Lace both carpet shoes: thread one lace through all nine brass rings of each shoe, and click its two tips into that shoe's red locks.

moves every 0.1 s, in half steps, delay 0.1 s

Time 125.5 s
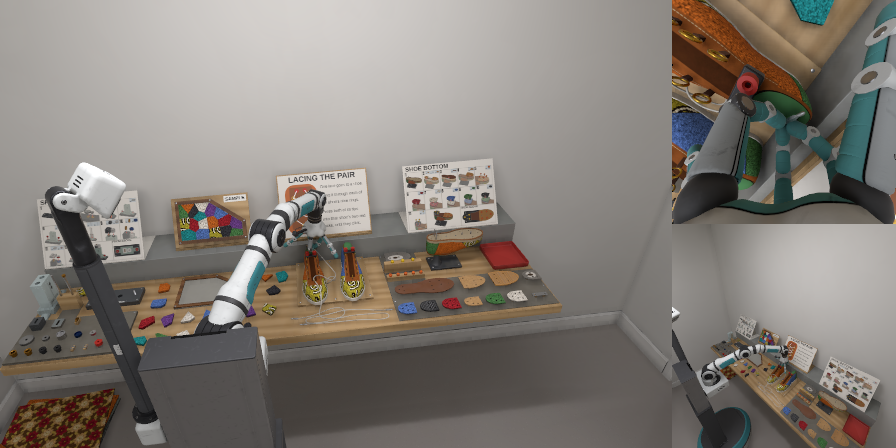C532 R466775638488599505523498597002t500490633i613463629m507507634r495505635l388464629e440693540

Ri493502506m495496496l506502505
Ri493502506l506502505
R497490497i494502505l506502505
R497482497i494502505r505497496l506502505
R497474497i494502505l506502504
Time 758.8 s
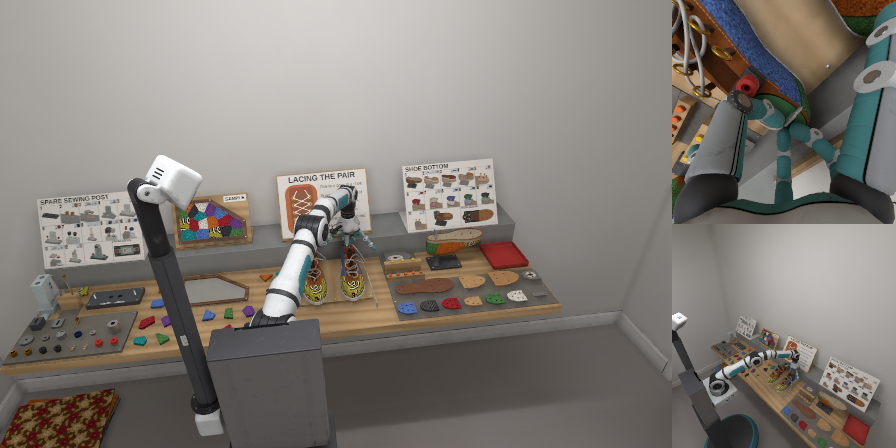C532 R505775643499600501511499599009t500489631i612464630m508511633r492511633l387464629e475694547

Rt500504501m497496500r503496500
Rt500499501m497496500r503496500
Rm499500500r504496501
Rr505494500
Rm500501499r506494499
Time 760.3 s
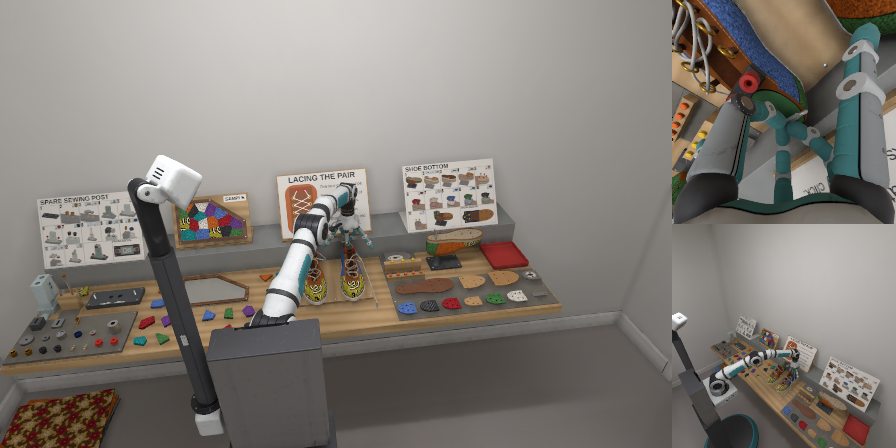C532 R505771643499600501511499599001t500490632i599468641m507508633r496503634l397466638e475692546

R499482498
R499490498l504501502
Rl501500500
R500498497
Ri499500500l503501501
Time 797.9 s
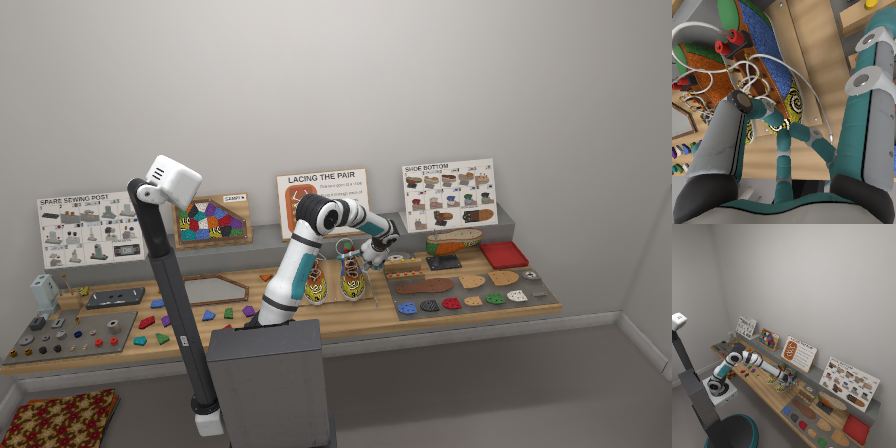C532 R523770596472587541531548418012t500486633i609464633m508511633r492511633l391465633e485656508

R520556442495428465500
R518556441494426468500
R518556443493426472500
R516552448492430475500
R514544454492440481500
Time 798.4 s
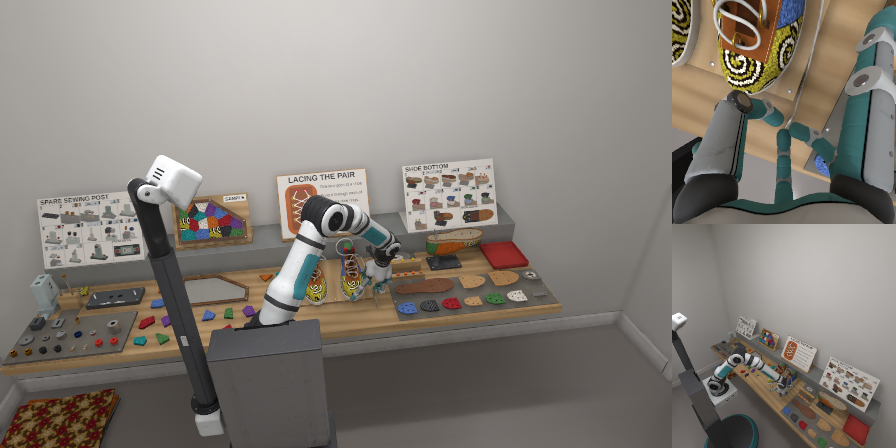C532 R529787579481596518590525465012t500486633i609464633m508511633r492511633l391465633e489660511

R511536463494450487500
R508536472495464491500
R504540483495476494500
R501534492497488497500
R499528496
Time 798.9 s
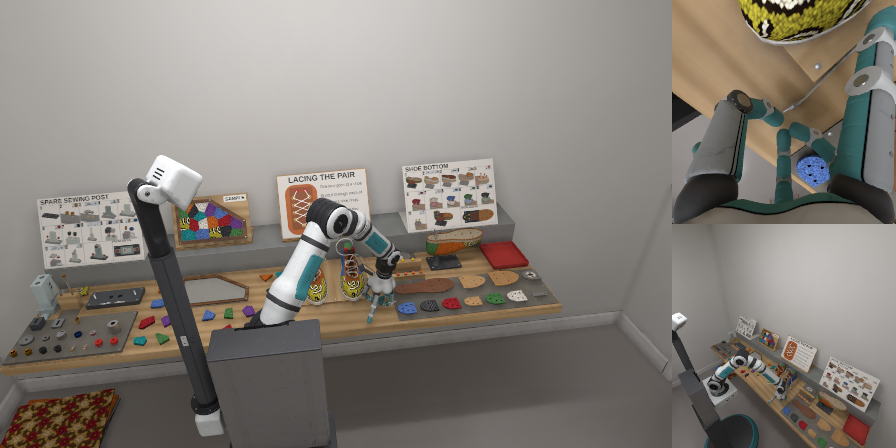C532 R531798571486599507599514499012t500486633i609464633m508511633r492511633l391465633e492664514

R500514497
hold
hold
hold
hold
R498500504496508495500
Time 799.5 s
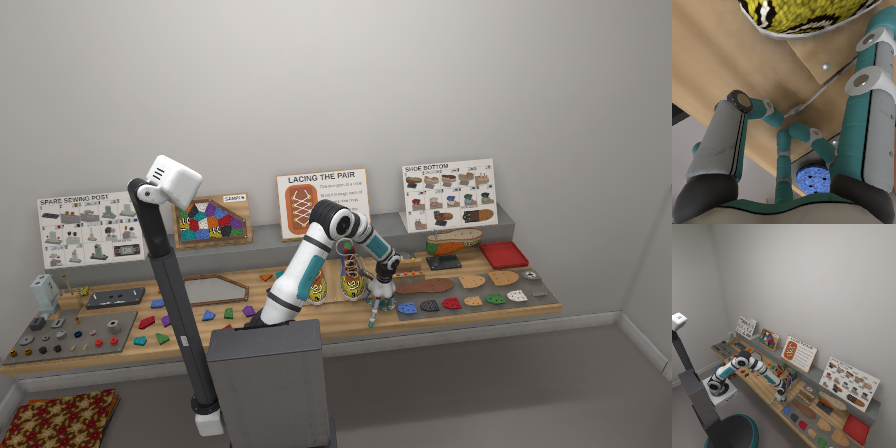C532 R532801571486599507599514499012t500486633i609464633m508511633r492511633l391465633e493665515

R496502511494516489500
R496504517493522485500
R497504518493522485500
R499506514493518488500
R499508508495514491500
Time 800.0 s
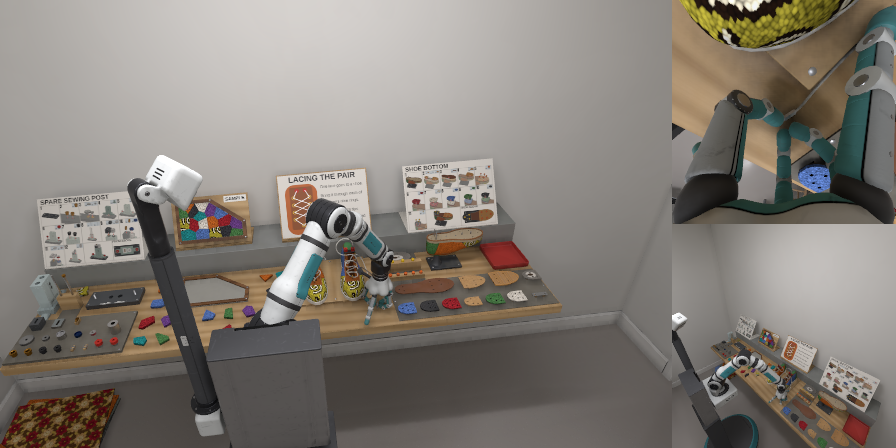C532 R531803575496600503598504483012t500486633i609464633m508511633r492511633l391465633e490666519

R500512503
R499512498
R499508498
Ri504499496l498499498
Ri505499495r500501500l497499498
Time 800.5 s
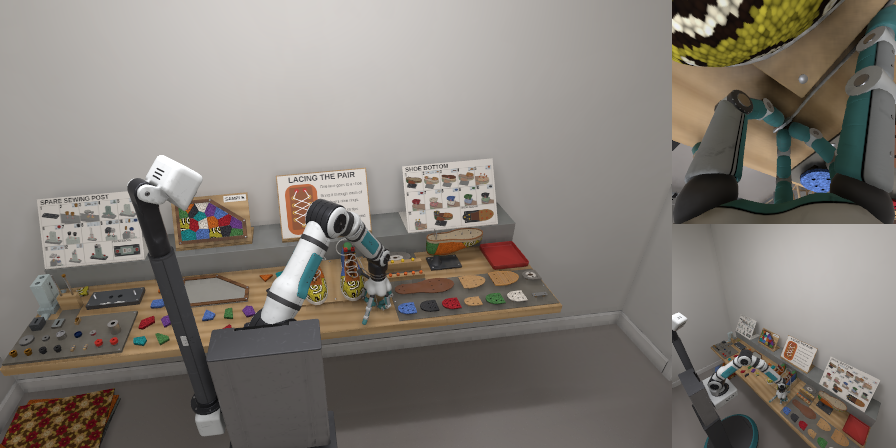C532 R532805576499600501598501478012t500486633i610464632m508511633r492511632l391465633e490667520

Rt500502500i504499496m499499500r501499500l496498496
Rt500505500i503499497m497496500r503497500
Rl498499498
Rt500505500m497496500r503497500
Rt500500501m497496500r503497500
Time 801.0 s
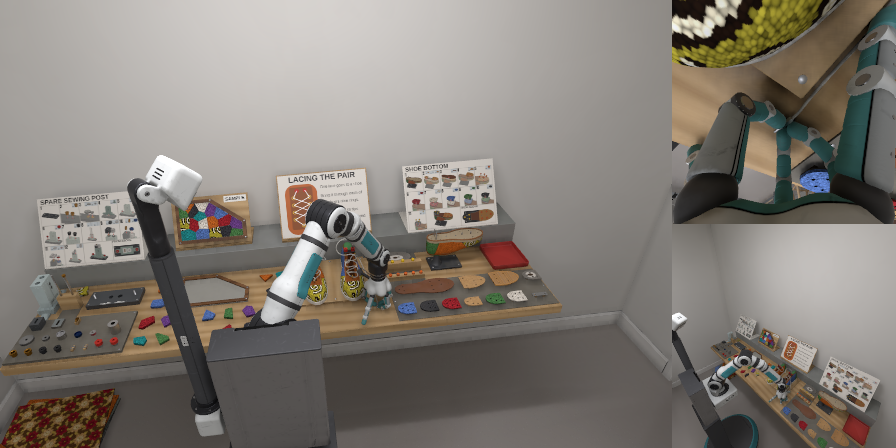C532 R532805576500600501598501478005t500490633i610464632m507509633r493509632l387463629e490668520

R497502497t500501499m499499499r501500499
Rt500504498i501500499m497497498r503498498l502501502
Rt500505497i498501502m497497497r503498497l505502505
R497500497i496501503l506502505
R497494497t500504497i495501504r503497497l506502505
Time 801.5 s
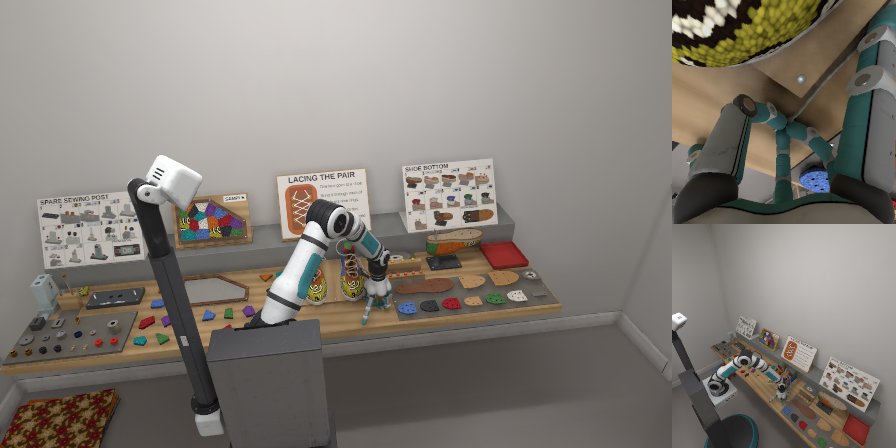C532 R532805576500600501598501478004t500492633i609465633m506508633r493508633l390464632e490667520

R497484497i494502505m497496497l506502505
R499476498i494502505l506502505
R499472498i494502505l506502505
R500472497l506502504
R500476497l503501502
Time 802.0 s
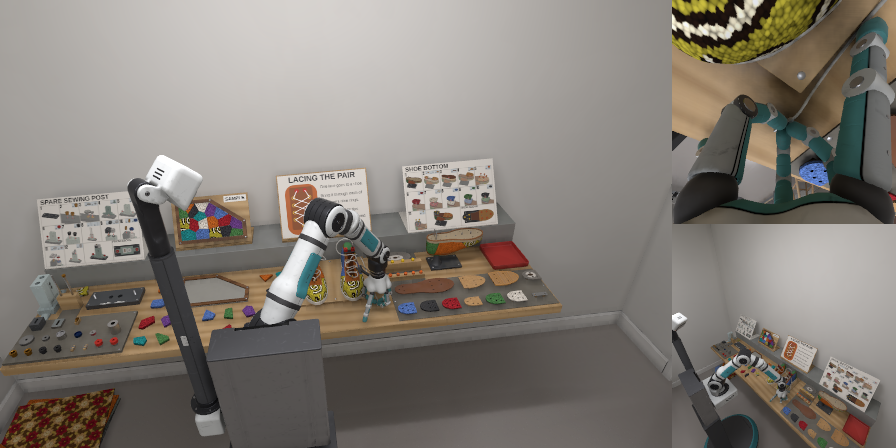C532 R531800576499600501598501478004t500492633i602467639m506508633r493508633l398467639e488665518

R499486498
R499494498l503501502
hold
hold
hold
hold
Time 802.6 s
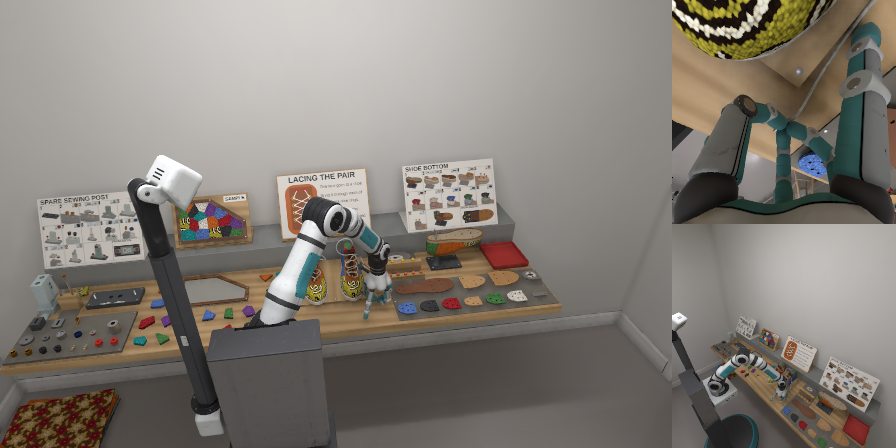C532 R532798576499600501598501479004t500492633i600467640m506508633r493508633l404469642e488664517

R498486504500504500500
R497472513501508502500
R493464532501520504500
R487462550499534508500
R483456571497544513500
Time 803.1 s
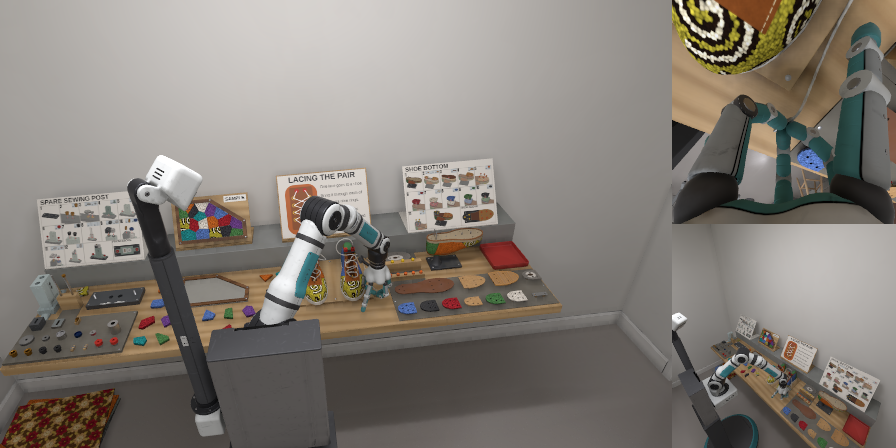C532 R530792581497600502595503468004t500492633i600467640m506508633r493508633l404469642e487663517

R484448584497550515500
R482444591494554515500
R483444592490556516500
R483444592487554516500
R483446589486552514500
